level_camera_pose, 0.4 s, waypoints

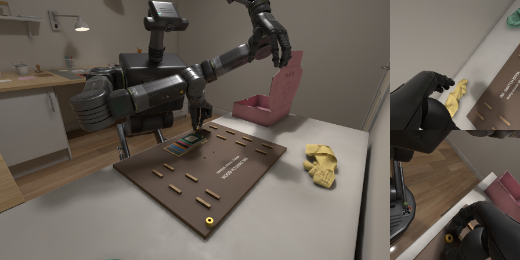R 21 323 755, 0 100 0, 37 0 93, 26, tips 15 26 124, 23 67 125, 6 67 125, -10 40 66, -21 39 59. L 215 54 654, 0 100 0, -47 0 88, 96, tips 15 12 123, 21 -106 124, 4 -106 125, -13 -107 122, -28 -104 102. Camera 1121, 2 42 91, 100 -4 0
R505581439500600500537500593026t500500500i500500500m500500500r500500500l500500500 L554513413500600500453500588096t500500500i500500500m500500500r500500500l500500500

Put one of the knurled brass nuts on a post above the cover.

R505582439500600500537500593014t500511498i500495498m500495498r500501498l500500499
